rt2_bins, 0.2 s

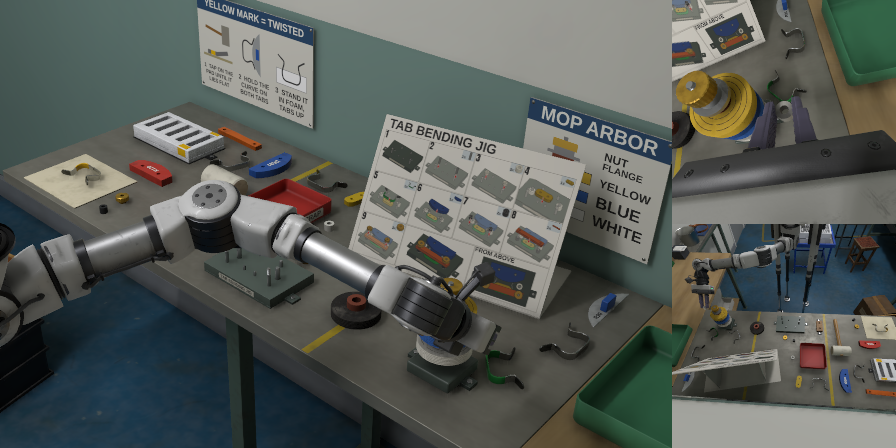R 913 -327 949, 74 21 -64, 28 -96 0, 20. Base. Camera 113 -1139 1816, 46 72 -52, 85 -53 2

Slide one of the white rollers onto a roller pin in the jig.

0 119 143 160 128 128 131 255 128 128 128
